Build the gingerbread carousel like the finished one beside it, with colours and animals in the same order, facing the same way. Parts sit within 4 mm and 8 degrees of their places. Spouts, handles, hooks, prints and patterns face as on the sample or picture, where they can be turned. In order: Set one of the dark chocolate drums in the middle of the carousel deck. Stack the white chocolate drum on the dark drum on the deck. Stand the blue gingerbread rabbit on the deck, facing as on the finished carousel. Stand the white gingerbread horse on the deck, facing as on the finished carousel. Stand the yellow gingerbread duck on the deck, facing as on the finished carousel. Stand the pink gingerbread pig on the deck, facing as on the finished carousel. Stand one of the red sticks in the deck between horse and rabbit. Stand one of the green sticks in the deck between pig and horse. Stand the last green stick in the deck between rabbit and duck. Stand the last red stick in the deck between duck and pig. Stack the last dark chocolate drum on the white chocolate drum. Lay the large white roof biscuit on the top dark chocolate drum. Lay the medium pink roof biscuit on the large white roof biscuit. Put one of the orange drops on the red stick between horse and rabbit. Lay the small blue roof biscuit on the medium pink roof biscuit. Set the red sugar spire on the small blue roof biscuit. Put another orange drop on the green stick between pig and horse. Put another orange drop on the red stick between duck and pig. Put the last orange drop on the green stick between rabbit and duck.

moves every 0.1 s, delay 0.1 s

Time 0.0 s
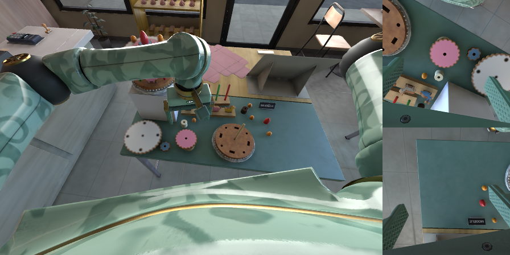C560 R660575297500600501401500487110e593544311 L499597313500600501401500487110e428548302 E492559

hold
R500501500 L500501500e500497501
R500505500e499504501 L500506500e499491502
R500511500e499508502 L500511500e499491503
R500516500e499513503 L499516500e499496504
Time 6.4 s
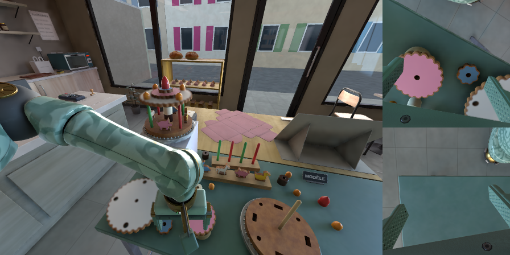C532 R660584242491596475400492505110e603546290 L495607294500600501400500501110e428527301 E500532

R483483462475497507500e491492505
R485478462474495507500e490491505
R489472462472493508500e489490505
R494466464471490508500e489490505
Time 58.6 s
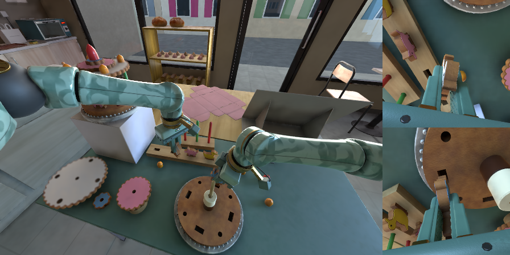C542 R523615309471595515453499412012e609562283 L487603334501600500424501435012e425528302 E500541

hold
R501501499
R501502499
R500504499
R500505500
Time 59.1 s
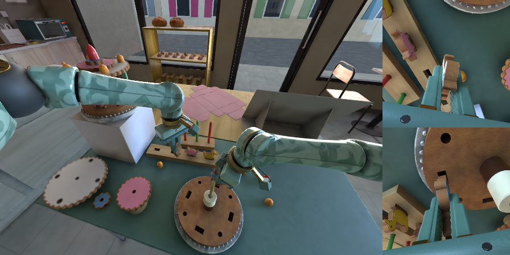C542 R523615309471595515453499412012e609562283 L487603334501600500424501435012e425528302 E500541

R500505500
R500505499
R500505499
R500505500
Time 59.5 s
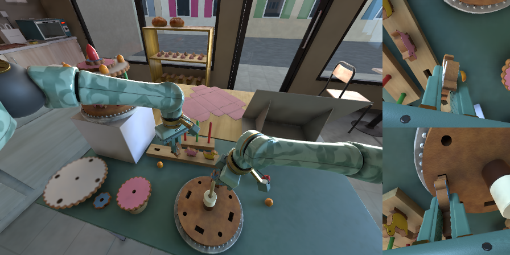C542 R524618309471595515453499412012e609564283 L487603334501600500424501435012e425528302 E500541

R500505500
R500505499
R500505499
R500505499
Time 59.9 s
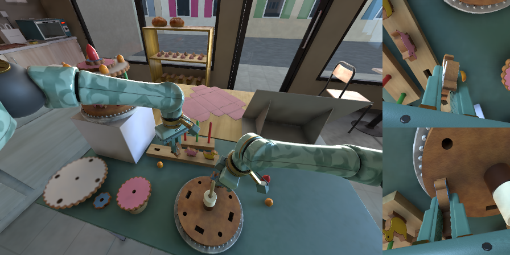C542 R524620309471595515453499412012e609565282 L487603334501600500424501435012e425528302 E500541

R500505500
hold
hold
R500500499500500500514
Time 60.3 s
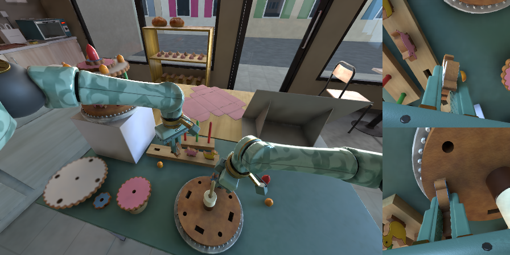C542 R524622309471595515453499412012e609566282 L487603334501600500424501435012e425528302 E500541

hold
hold
hold
R502494499 L501500497500503500500
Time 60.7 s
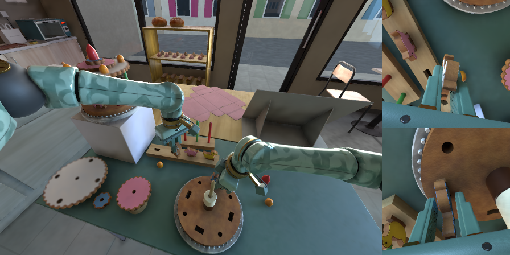C542 R524622309471595515453499412026e609566282 L487603334501600500424501435012e425528302 E500541

R504488497 L502501494500506500500
R506479496 L504503489500510500500
R508472496 L505504485500515500500
R508467497499499499500 L506504483500517500500e500501500
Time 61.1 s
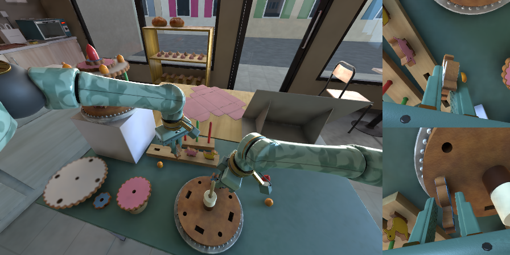C542 R525617308471594515453499412026e611563281 L488604332500600500418500442012e425528302 E500541

R507466500499498497500 L506505482500518500500e500501500
R505471510498497495500 L506505481500518500500
R502478523497496494503 L506505481500518500500
R501488536496495493500 L506505482500518500500
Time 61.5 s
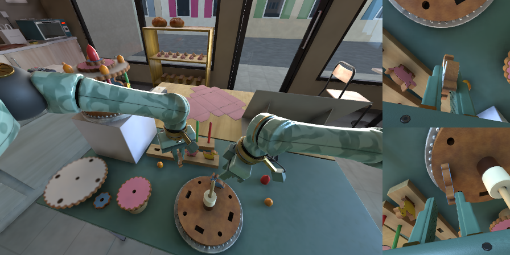C541 R528604309474596513455500411026e612554283 L490606325500600501406500466012e425530303 E500541

R501496544497495493500 L506505482500518500500
R501500547497495493500 L507505482500518500500
R501501548498496492500 L507505482500518500500
R501503548498496492500 L506505482499518500500
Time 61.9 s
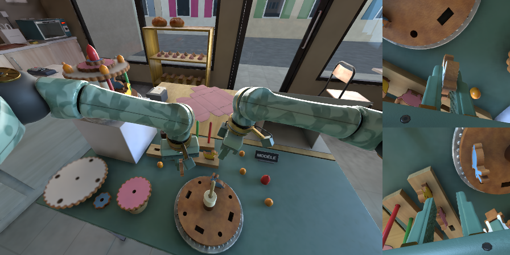C542 R529601327483598505462498408029e602549291 L493609317500600501400500493012e425532303 E500541

R502506548498495492503 L506505482500518500500
R502510545499495493500 L506505482500518500500
R501513540499496493500 L507505482500518500500
R501512531500497494500 L507505482500518499500
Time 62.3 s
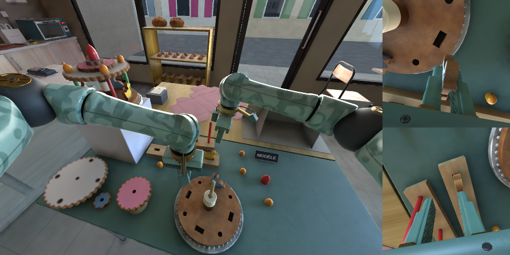C542 R530603348494600500468498405032e587549299 L496611309500600501402500521012e427534304 E500541

R501509520501498496500 L506504484500516499500
R501505509 L504503487500512500500
L503502492500508500500
L501501496500504500500
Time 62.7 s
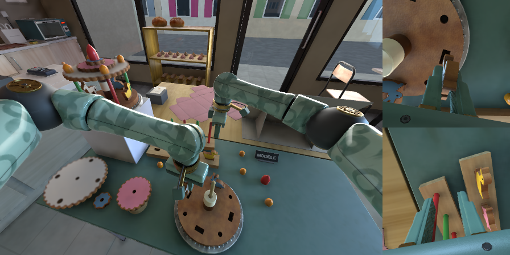C542 R531607357500600499471499404032e576551301 L498613303500600501410500543012e429537304 E500541

hold
hold
L500499499
hold
L500501500
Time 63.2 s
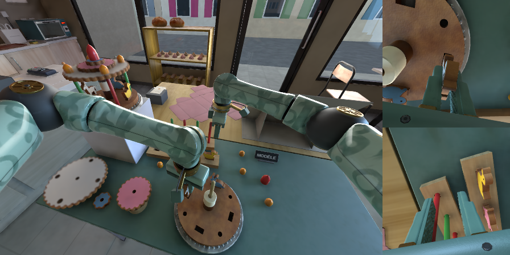C542 R531607357500600500471500404032e577551301 L498614302500600501411500546012e429537304 E500541

R500499500 L500502501
L500504501
L500505500
L500505499
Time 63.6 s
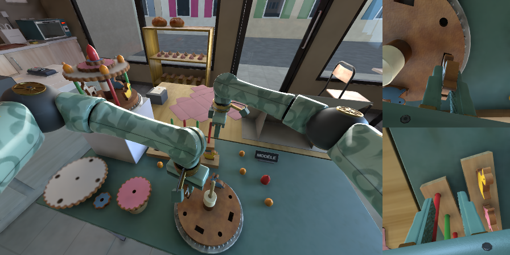C542 R531607358500600500471500404032e576551301 L498615302500600501411500546012e429538305 E500541

L500505499
L500505499
L500505499
L500505499
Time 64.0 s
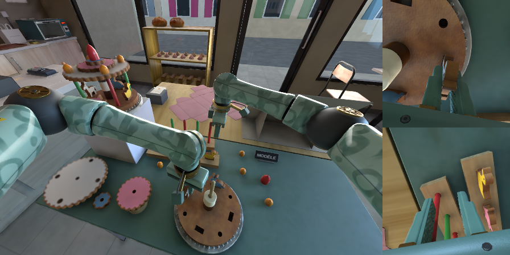C542 R531607358500600500471500404032e576551301 L498618302500600501411500546012e430540305 E500541

L500505500
L500505500
L500505499
L500505499
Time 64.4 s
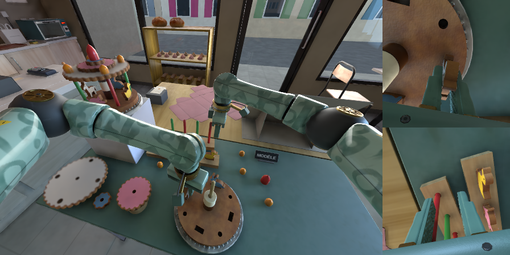C542 R531607358500600500471500404032e576551301 L498620302500600501411500546012e430542305 E500541

L500504500
hold
hold
L500500500
hold
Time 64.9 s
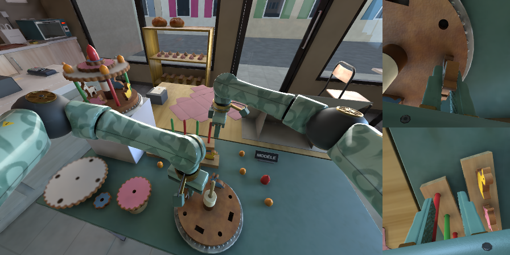C542 R531607358500600500471500404032e576551302 L498621302500600501411500546012e430543305 E500541

hold
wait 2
L500500499500500500514
hold
hold
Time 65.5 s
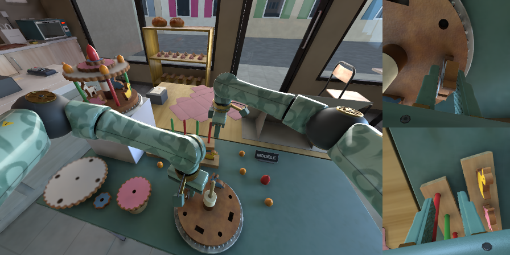C542 R531607358500600500471500404032e576551301 L498621302500600500411500546026e430542305 E500541

L500499500
hold
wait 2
R498502495 L500494499
R495504489 L500487499
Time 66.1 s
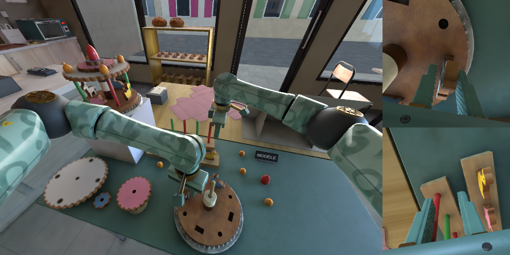C542 R531607358500600500471500404032e576551301 L498621302500600501411500546026e430542305 E500541

R492508481 L500477499
R488511475 L500470499500499500500
R487514473 L501467498500497500500
R488517474 L500468497500493500500
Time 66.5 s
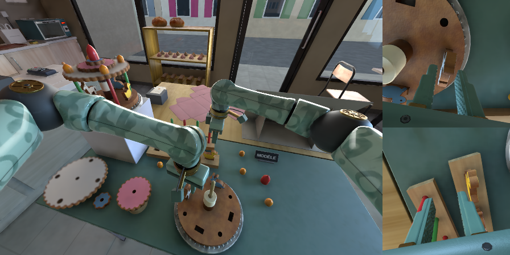C542 R527611350500600500471500404032e579552301 L498612302500600501411500546026e429536304 E500541

R491521481 L500472495500488500500
R495523489 L501475493500485500500
R498523495 L501477493499483500500
R500519498 L501477492499482500500
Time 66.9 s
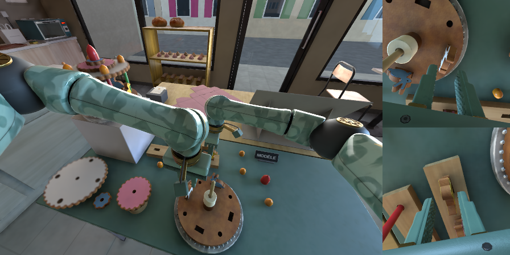C542 R523620342500600500471500404032e581557300 L499599300501600501405500531026e429525302 E500541

R500513499 L501477492500482500500
R500507499500500500477 L501478492500482501500
L501479492500483501500
R500500500 L500480493500484500500
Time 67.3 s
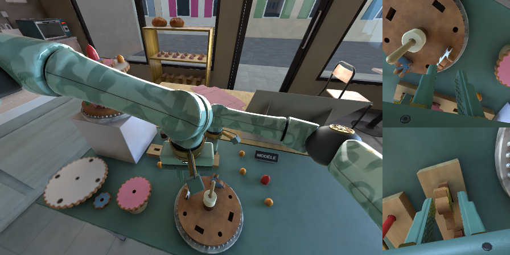C542 R523626342500600500471500404029e580561299 L499590296501600501400501504026e430514299 E500541

L500484494500488500500
L500490496500492500500
R500500500500500500497 L501495498
R500500500500500500504
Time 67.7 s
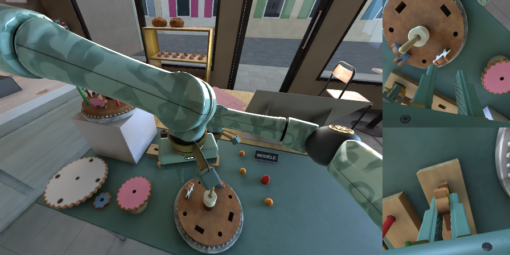C541 R523626342500600500471500404011e580561299 L499583294500600501401501485026e430507296 E500541

hold
hold
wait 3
R500495500
R500489499 L500500500500499500500
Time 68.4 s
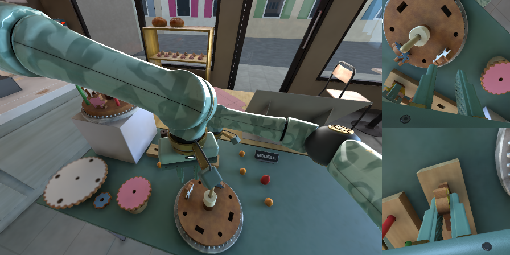C542 R523626342500600500471500404011e580561299 L499582294500600501401501484026e430506295 E500541

R501481498 L500502504500497500500
R503476496500499500500 L501504510500494500503
R510478490500495500500 L502506519500490500500e502507504
R519484482500491500500 L503509527500486500500e503511506
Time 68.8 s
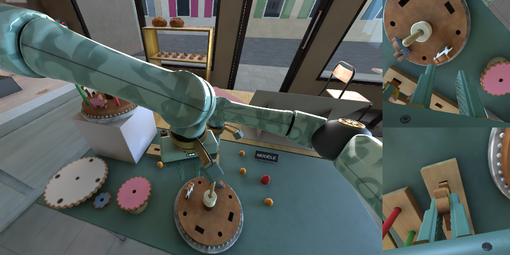C542 R524618341500600500473500404011e582557299 L500584297500600501403501478029e431507296 E500541

R528491473499488500500 L503511531500483500500
R534497467499486499500 L503512533501481500500
R537500464499484499500 L504511533501481500500
R538500464499483500500 L504511533501482500500
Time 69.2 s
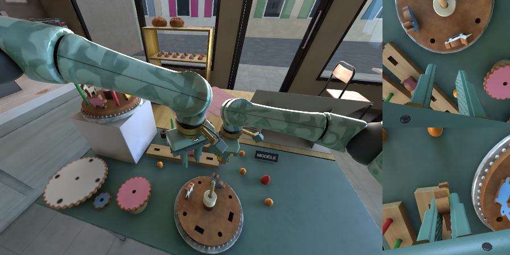C542 R536615328500600500491500400011e596555294 L501589311500600501412501453029e433511298 E500541

R536500465499484500500 L503512534501482500500
R533501467499486499500 L503512533500481500500
R525501475499489499500 L503511533500481500500
R516500484499492500500 L503512533501482500500
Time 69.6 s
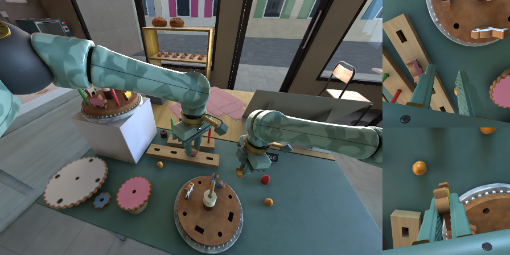C542 R551615314500600500513500401011e613555282 L503594326500600500428500431029e438516300 E500541

R508500492 L503512534501482500500
L503512534501481500503
L503512533501481500500
L504511533501482499500
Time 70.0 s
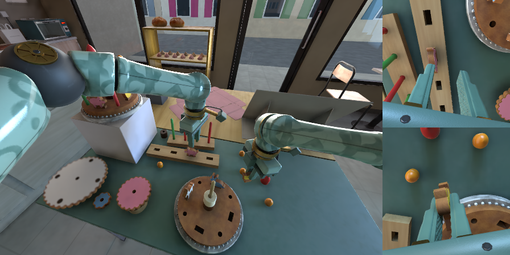C542 R554615311500600499518499402011e617555278 L504599340500600500450500413032e445522302 E500541

L504510532501483499500
L504510530501484500500e523528501
L503508523501488500500e519526500
L502505514501492500500e513518499
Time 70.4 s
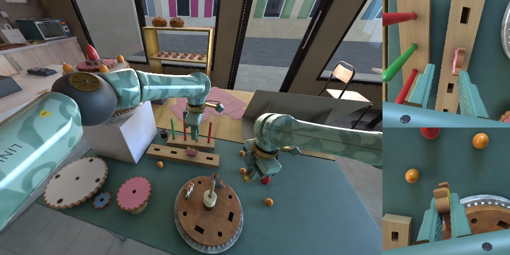C542 R553615311500600499518499402011e617555278 L506604354500600500473500404032e455533303 E500541

L501502506501496500500
hold
R500499499
hold
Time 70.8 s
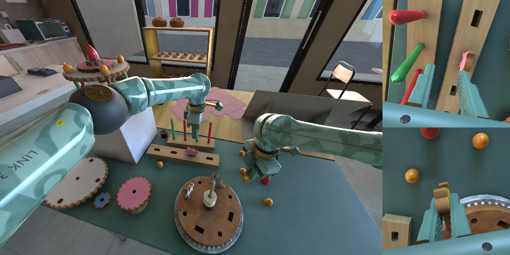C542 R553615311500600499518499402011e617555278 L506605356500600501478501402032e458538303 E500541

hold
L498503496
L495508491
L492514484
L491519479
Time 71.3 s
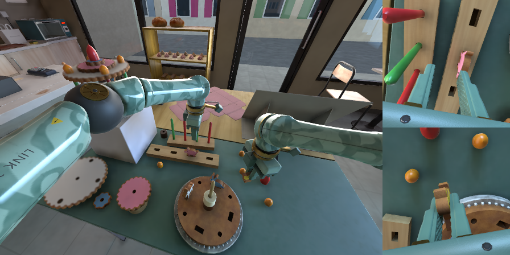C542 R553615311500600499518499402011e617555278 L505607355500600501478501402032e456537303 E500541

L491523481
L494525486
L497525492
L499521497
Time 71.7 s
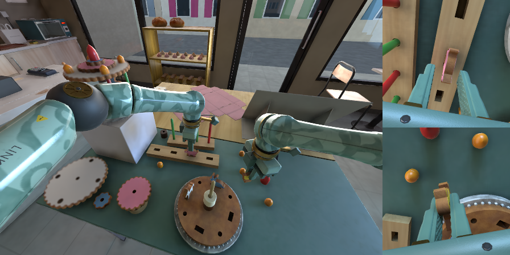C542 R554615311500600499518499402011e617555278 L502617348500600501478501402032e448538305 E500541

L500514500
L500507500
hold
L500500499
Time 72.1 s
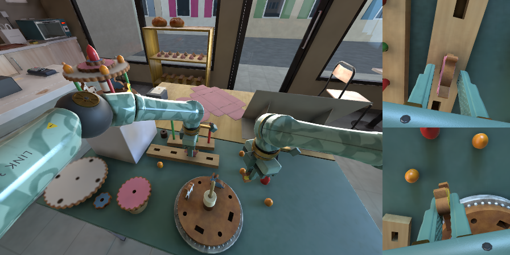C542 R554615311500600499518499402011e617555278 L501624347500600501478501402032e449543305 E500541

L500499499500500500477
L500499500
hold
hold
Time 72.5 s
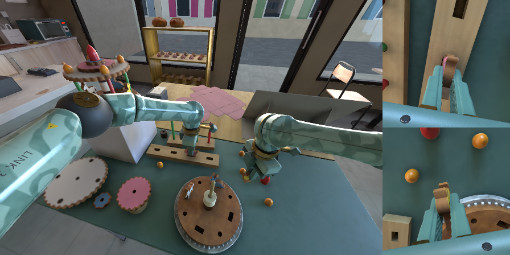C542 R554615311500600499518499402011e617555278 L501624347500600501478501402011e449543305 E500541

hold
L500500499500500500497
L500500499500500500504
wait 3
R498499497500497500500 L500495500
R495499493500494500500 L500489500
R491499487500489500500 L499481499
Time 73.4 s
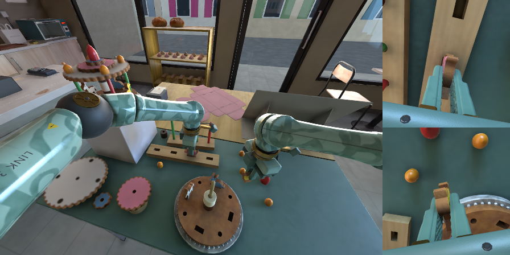C542 R553615311500600499520499402011e617555278 L502623347500600501478501402012e449542305 E500541

R488500483500485500500 L498476497500501500500
R486500481500483500500 L496477494500505500500
R485500480500483500500 L493484491500509500500
R485500480500482500500 L490492487499513500500e484488499
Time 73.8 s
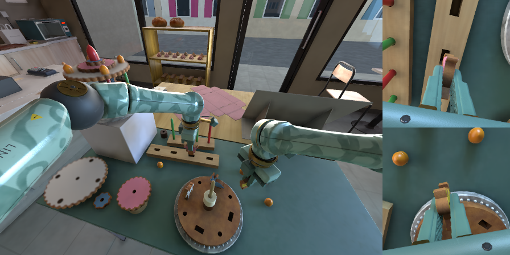C542 R548615304500600499539499408011e615556279 L501614346500600501475501403012e445536305 E500541

R485499480500482500500 L488496483499516500500
R485499480500482500500 L487499481500518500500
R486500480500482500500 L487499482500518500500
R485500480500482500500 L486500482500517500500
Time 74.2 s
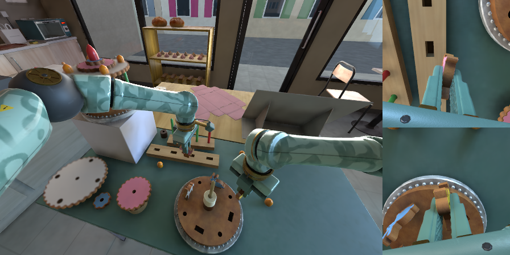C542 R542615296500600499563499422011e612557282 L496612340500600501453501412012e437532304 E500541

R485500480500482500500 L487500482500517500500
R486500481500483500500 L487499482499518501500
R487500482500484500500 L487499482499518501500
R490499486499488500500 L487500481500517500500
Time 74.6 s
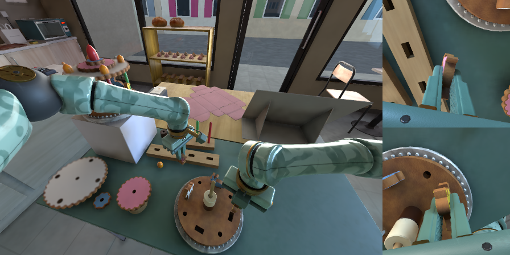C542 R535615287500600500581499442011e607559286 L490612332500600501432501427012e429531304 E500541

R494499491499493500500 L486500481500517500500
R497500495500496500500 L487499482500517500500
L487499482500518500500
L487500482500518500500
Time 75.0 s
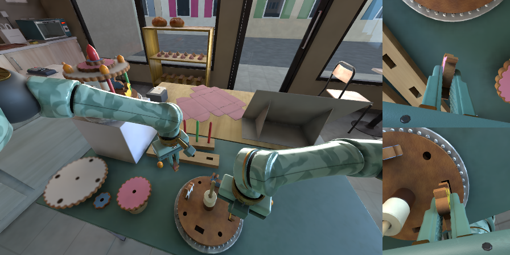C542 R532615283501600499588499453011e604560288 L484612324500600502415501447012e421530302 E500541

R500499500 L487500482499517501500
L487500483499516501500
L489499484500515500500
L491500487500512500500
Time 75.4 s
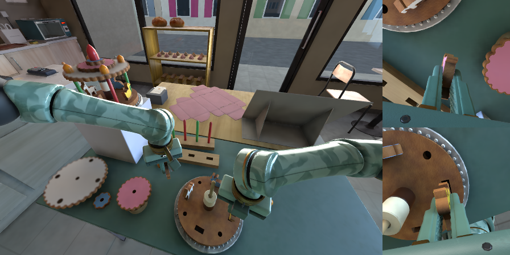C542 R532615283501600499588499453011e604560288 L478612317500600501404500472012e413531300 E500541

L494500491500508500500
hold
hold
hold
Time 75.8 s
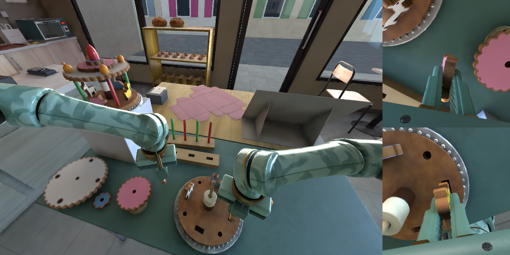C542 R532615283501600499588499453011e604560288 L476612313500600502401501484012e410531299 E500541

hold
hold
R500501499
R500502499
R501504499
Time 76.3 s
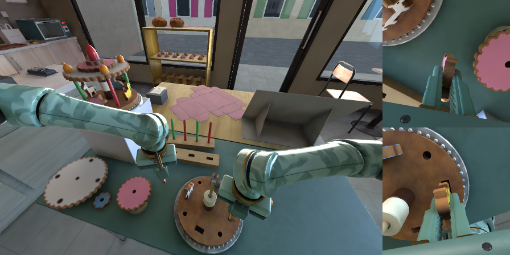C542 R532615283501600499588499453011e604560288 L476612313500600501401500484012e410531299 E500541

R500505499
R500505500
R500505500
R500505499
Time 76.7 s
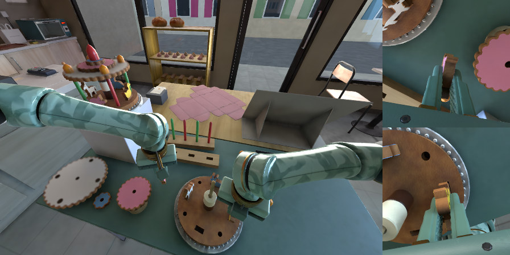C542 R532618283501600499588499453011e604562288 L476612313500600501401500484012e410531299 E500541

R500505499
R500505500
R500505500
R500505499
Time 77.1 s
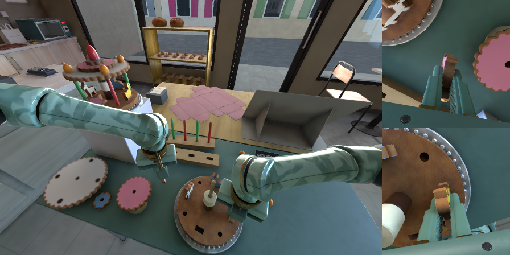C542 R532620283501600499588499453011e604564287 L476612313500600501401500484012e410531299 E500541

R500506499
R500505499
R500503500
hold
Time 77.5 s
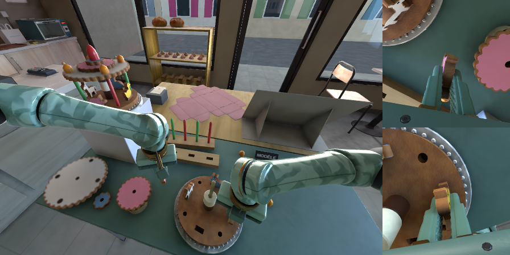C542 R532622283501600499588499453011e604566286 L476612313500600501401500484012e410531299 E500541

hold
R500501499500500500514
hold
hold
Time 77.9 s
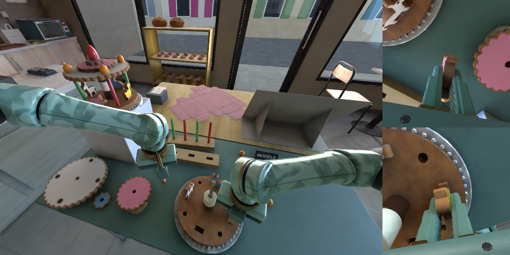C542 R532623283500600499588499453025e604566286 L476612313500600501401500484012e410531299 E500541

hold
R500499500
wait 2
R500494499 L499499497500503500500
R500487499 L498499493500506500500
R499478501 L498499488500511500500
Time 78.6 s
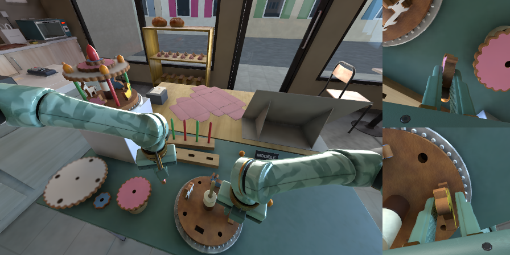C542 R532622283500600499588499453025e604565286 L476612313500600501401500486012e409531298 E500541

R499471505500502500500 L498500484500515500500
R499468513499506500500e500476506 L497500482500517500500
R499469523499510501500e501478503 L496499482500518500500
R499471533498514501500e500479503 L497499481499519500500
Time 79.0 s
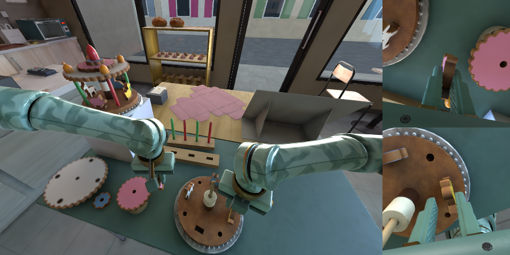C542 R532610286500600499586499450025e604556289 L474612307500600502400500506012e407532298 E500541

R499473539498517501503 L497500481499519500500
R499476542498518502500 L497500482500519500500
R499480544499518502500 L498500484500519500500
R499487545499518502500 L500500486500518500500
